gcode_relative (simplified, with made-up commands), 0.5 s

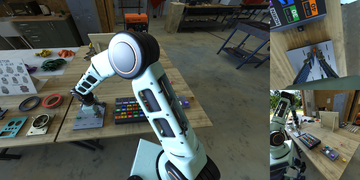R 174 489 44, 0 0 -100, -91 -41 0, 8. Base. Camera -7 159 657, 61 20 -77, 31 -95 0

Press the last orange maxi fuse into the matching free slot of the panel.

G91 G1 X0.9 Y-4.8 Z22.8 A0.0 B0.0 C0.0 S0.0
